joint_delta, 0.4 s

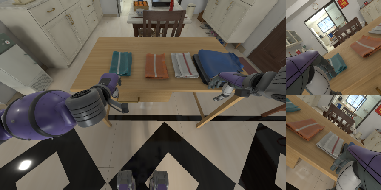R joints 94 91 -73 137 45 -56 61, 441 -306 874, 9 0 -100, 100 -1 9, 46, tips 15 16 125, 21 77 126, 4 77 126, -13 78 121. L joints 79 49 -70 144 3 -93 77, 463 112 867, 37 0 -93, -93 1 -37, 36, tips 15 -21 125, 21 -72 125, 4 -73 125, -13 -73 122. Torso joints 345. Base. Head 0 54. Camera 182 0 1214, 58 0 -81, 0 -100 0

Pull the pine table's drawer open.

R500500500500500500500499t500500500i500500500m500499500r500500500 L416489436438304572545501t500500500i500499500m500500500r500499500
